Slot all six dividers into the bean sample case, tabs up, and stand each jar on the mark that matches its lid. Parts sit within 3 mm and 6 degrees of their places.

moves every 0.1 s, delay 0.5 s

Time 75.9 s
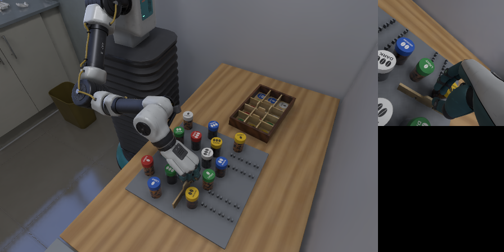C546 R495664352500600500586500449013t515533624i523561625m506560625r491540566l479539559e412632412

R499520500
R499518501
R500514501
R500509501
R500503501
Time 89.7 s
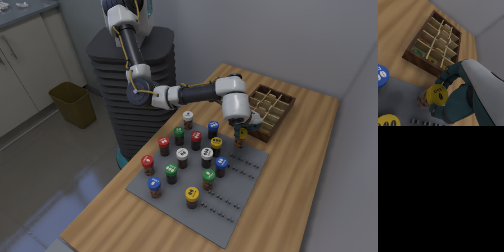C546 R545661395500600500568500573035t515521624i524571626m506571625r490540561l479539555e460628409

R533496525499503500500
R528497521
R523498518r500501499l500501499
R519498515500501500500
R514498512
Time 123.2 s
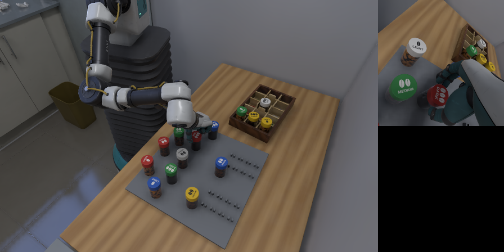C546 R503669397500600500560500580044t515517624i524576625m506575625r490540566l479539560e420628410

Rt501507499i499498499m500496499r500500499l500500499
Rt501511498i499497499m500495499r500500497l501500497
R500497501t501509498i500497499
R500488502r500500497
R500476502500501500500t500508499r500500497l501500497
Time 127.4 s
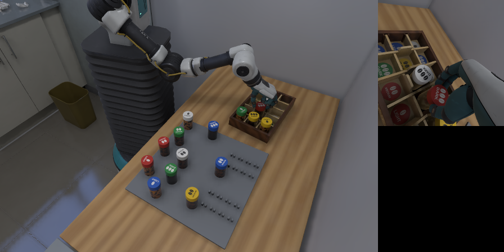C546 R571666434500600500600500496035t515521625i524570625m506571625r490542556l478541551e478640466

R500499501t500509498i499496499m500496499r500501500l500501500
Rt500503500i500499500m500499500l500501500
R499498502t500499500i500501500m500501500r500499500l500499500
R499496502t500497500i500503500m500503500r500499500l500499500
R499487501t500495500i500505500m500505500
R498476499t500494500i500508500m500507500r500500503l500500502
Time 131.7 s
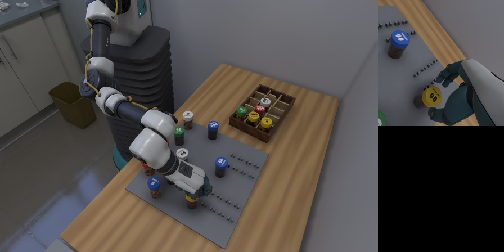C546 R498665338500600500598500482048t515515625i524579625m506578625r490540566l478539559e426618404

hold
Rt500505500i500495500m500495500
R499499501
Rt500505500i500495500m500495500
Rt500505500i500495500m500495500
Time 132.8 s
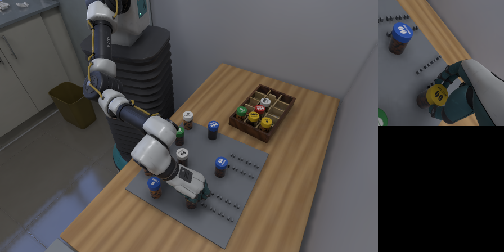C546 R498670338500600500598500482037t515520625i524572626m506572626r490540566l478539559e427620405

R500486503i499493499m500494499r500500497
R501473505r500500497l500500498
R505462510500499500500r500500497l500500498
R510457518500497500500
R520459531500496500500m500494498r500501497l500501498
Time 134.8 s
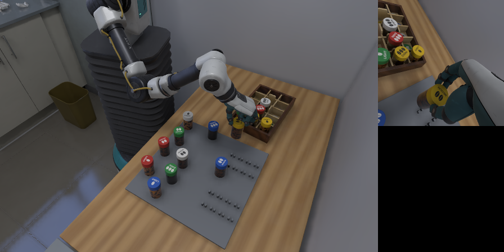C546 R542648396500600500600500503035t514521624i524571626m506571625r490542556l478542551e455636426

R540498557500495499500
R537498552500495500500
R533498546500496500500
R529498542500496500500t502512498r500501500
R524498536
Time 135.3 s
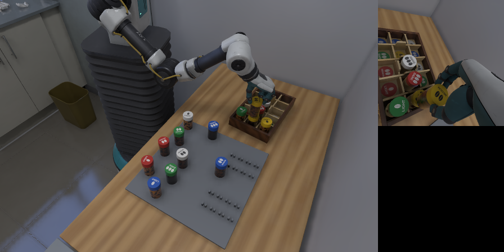C546 R563648424500600500599500512035t514521624i524571626m506571625r490542556l478542551e476636450

R521498531500497499500
R516498524
R512498518
R506497511500499500500
R502498506
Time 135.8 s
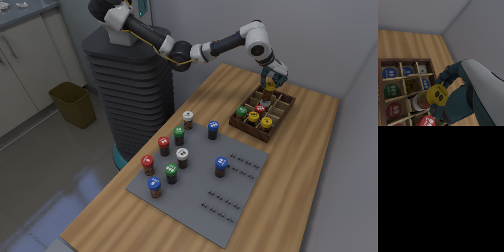C546 R580648447499600500598501520035t515521624i524571626m506571625r490543556l478542551e488628468

hold
hold
hold
R501509500
R502521500
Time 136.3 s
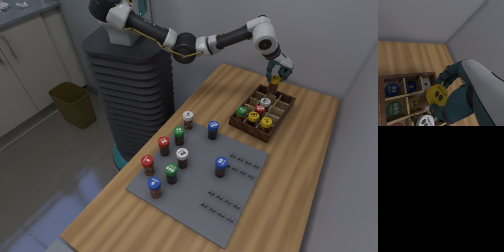C546 R587648456500600500597500522035t515521624i524571626m506571625r490543556l478542551e493623474

R501533500
R500536501
R499535501
R499528501
R499521501
R499515501
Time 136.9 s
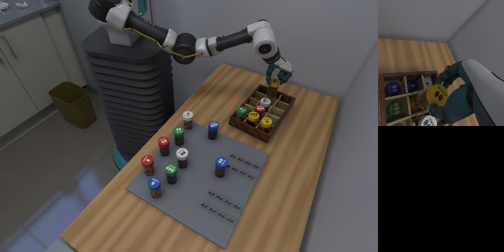C546 R587653456500600500597500523035t515521624i524571626m506571625r490543556l478542551e492623474

R500507501
hold
hold
Rt500509498i499496499m500496499
R499498501t500503500i500498500m500499500
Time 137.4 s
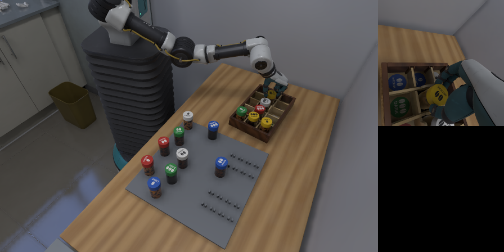C546 R587668456500600500597500523035t515521624i524571626m506571625r490543556l478542551e490627474

Rt500499500i500501500m500501500
R499496501t500497500i500503500m500503500
R499487501t500495500i500505500m500505500
R497477501t500494500i500507500m500506500r500498503l501499504
R488471496499495499500t500497500i500505500r500499503l500499503
R475472489499490500500i499502500r500498507l501498506
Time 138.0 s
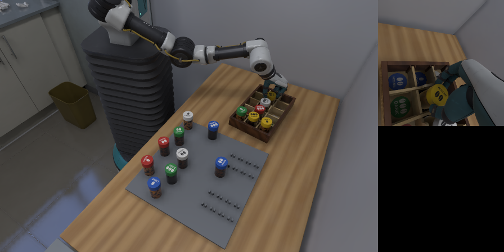C546 R587669456500600500597500523036t515520625i524572626m506572625r490543556l478542551e490627474

R460480480500485500500r500500504l500500503
R449488474500482500500r500500504l500500503
R441496470500480501500r500500502l500500502
R439498469500480501500r500500502
R438499468500479501500
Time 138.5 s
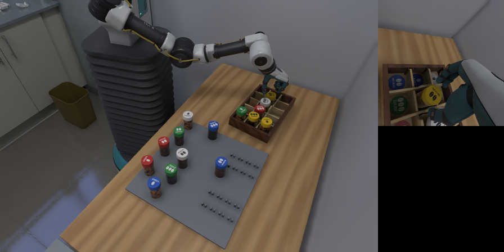C546 R585662455501600500597500526049t515515625i524579626m506578625r490542559l478540554e490627474

R437499468500479501500r500500501l501500501
R437499468501479501500r500499501
R437499469501479501500
R437499468501479501500r500499501l500499501
R438499468500479501500
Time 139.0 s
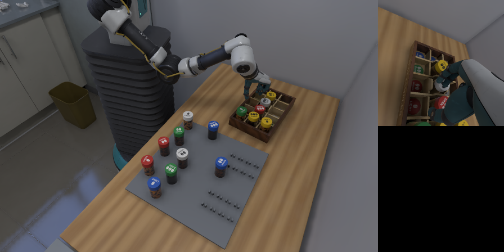C546 R560658441501600499585500553049t515515625i523578626m506579625r490541564l478540558e478639461

R438498468500480501500
R440498470501480500500
R442499471501481501500
R447499473501483501500
R453499477500485501500
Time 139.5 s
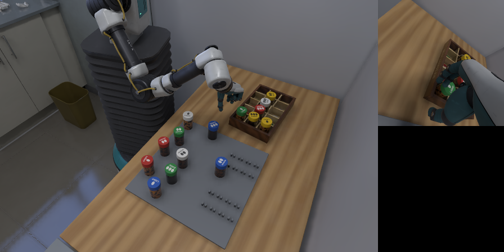C546 R530658426501600499561500579049t515515625i523578626m506579625r490540566l478539560e455644436

R459500480500486500500
R465501483500488500500
R471501485501491500500
R477503489500493501500
R483504492500494501500
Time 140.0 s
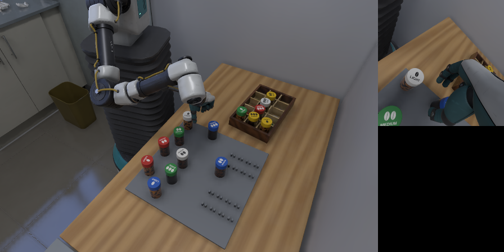C546 R503658412500600500534500594049t515515625i523578626m506579625r490540566l478539560e427632413

R491503496
hold
hold
hold
hold
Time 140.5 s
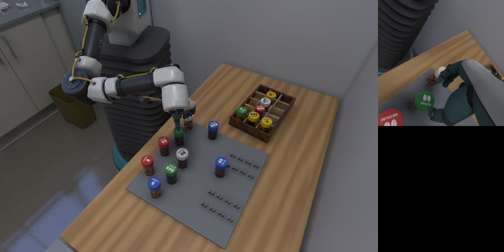C546 R488659404500600500518500598049t515515625i523578626m506579625r490540566l478539560e413617404

R500506501
R500513501
R500518501
R500517501
R500514501
R500510501
R500505501
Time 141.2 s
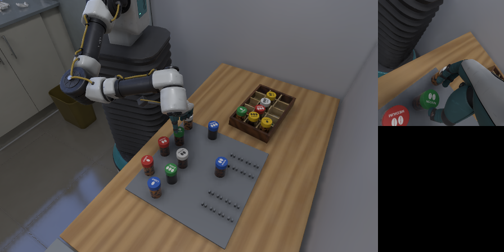C546 R486661403500600500516500599049t515515625i523578626m506579625r490540566l478539560e412617404

hold
hold
hold
R500499501t500505500i500495500m500495500
hold
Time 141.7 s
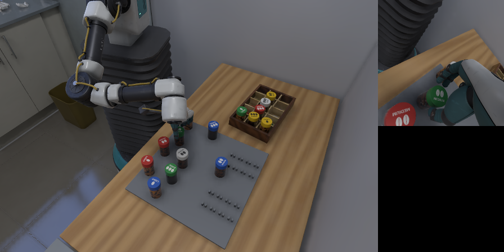C546 R486669403500600500516500599049t515515625i523578626m506579625r490540566l478539560e413623407

Rt500505500i500495500m500495500
Rt500505500i500494500m500495500
Ri500494500m500495500
Rt500499500i500494500m500499500
Rt500504499i500499499m500499499
Rt501510498i500498499m500497499r500501498l501501498
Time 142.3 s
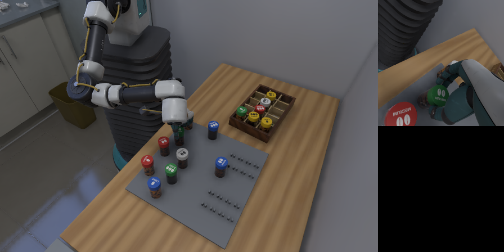C546 R486670403500600500516500599041t515519625i523574626m506574625r490540566l478539560e413624407

Rt501513498i500497499m500496499r500500497
R500497501t501509498i499497499l501501497
R499487501i499495499m500495499r500500497
R500475502500501500500r500500497l501500498
R504464502500506500500t500509499r500500497l500500498
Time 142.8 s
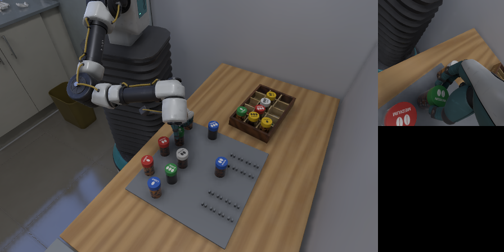C546 R486670403500600500516500599037t515519625i524570626m506572625r490540566l478539560e413624407

R511457504500512499500m500495498r500500497l500500498
R527458508500517499500t501511498m500494498l500500498
R543463512500519500500t501512498i499495499r500501497l500501498
R557476516500521500500l500501498
R566486517500523500500r500501498l500501498
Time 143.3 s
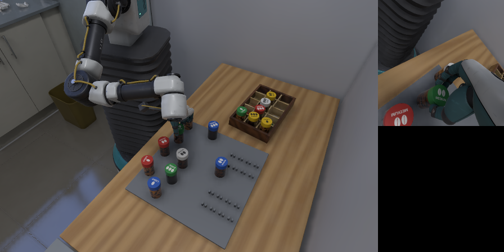C546 R486664403500600500517500599035t515521624i524570625m506572625r490540562l479540556e412620406

R569495518500523500500r500501498l500501498
R570497519500523500500
R569498519499523500500
R568499519499523499500r499502499
R567499518499523499500
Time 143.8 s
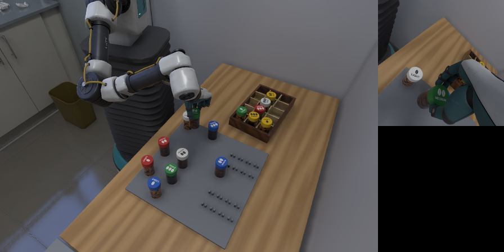C546 R504648407500600500545500589035t515521624i523570625m506571625r490541558l478541553e422622406

R566500518499522499500
R563499517499521500500
R558500516499520500500
R552499514499518500500
R545500512498516499500
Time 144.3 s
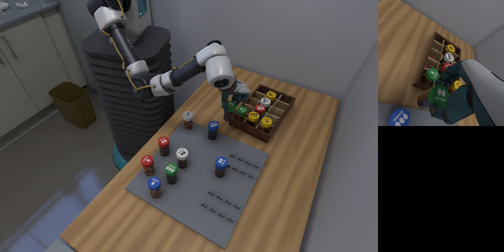C546 R538648416500600501575500566035t515521624i523570625m506571625r490543556l478542551e457636427

R538500510498513499500
R532500508499511499500
R525500506499509499500
R518500505499507500500
R510500504499504500500
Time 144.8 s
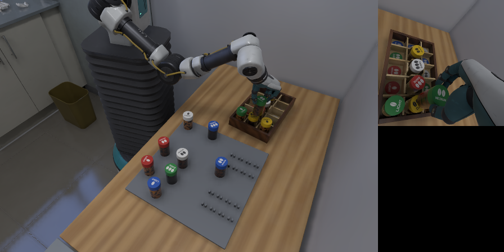C546 R567647423499600501592500538035t515521624i523570625m506571625r490543556l478542551e481629446

hold
hold
hold
hold
hold
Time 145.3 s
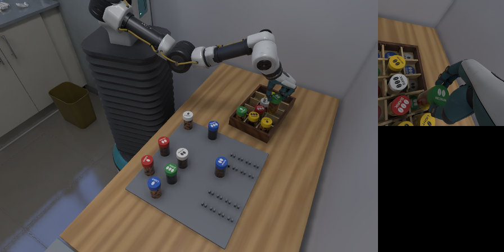C546 R580648426500600500597500523035t515521624i523570625m506571625r490543556l478542551e490620454

hold
R499498500
hold
R499498501
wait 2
R500509503499500500500
R500521503
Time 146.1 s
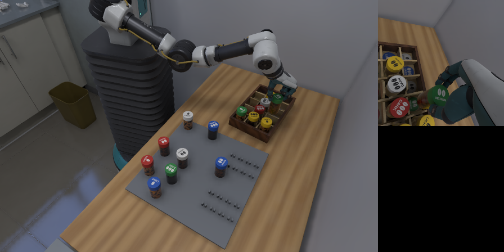C546 R581648426500600500597500522035t515521624i523570625m506571625r490543556l478542551e490619454

R500533503499500500500
R500535502499500499500
R500533502
R499529502
R499521501
R499515501
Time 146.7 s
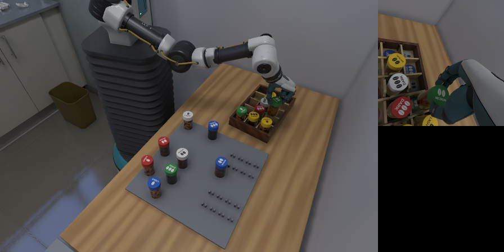C546 R581654426500600499597501523035t515521624i523570625m506571625r490543556l478542551e490621455

R499507501
hold
hold
Rt500509499i500496500m500496499
Rt500503500i500499500m500498500
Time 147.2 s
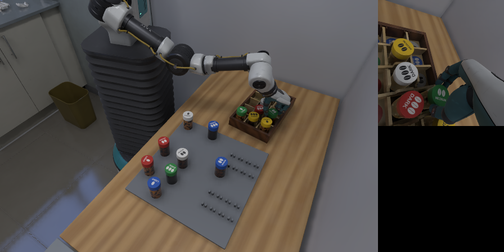C546 R581668426500600499597500523035t515521624i523570625m506571625r490543556l478542551e488624456

Rt500499500i500501500m500501500
R499496501t500497500i500503500m500503500
R499487501t500495500i500505500m500505500
R497476500t500494500i500507500m500506500r500498504l501498502
R487470495500496500500t500497500i500505500m500504500l501497503
R473472488500492500500r500498507l500499504
R458481478500489500500r500500504l500499503
R448488472500487500500r500500503
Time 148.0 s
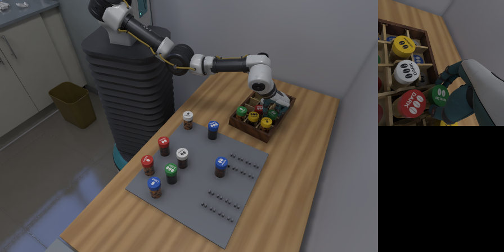C546 R581670426500600498597500523038t515519625i524572626m506573625r490543556l478542551e488625456

R440495468500486501500r500500502l501500502
R438497467501486501500r500500502l501500502
R437499467501485501500r500500502
R436499466501485501500r500500502l500500502
R437499466501485501500
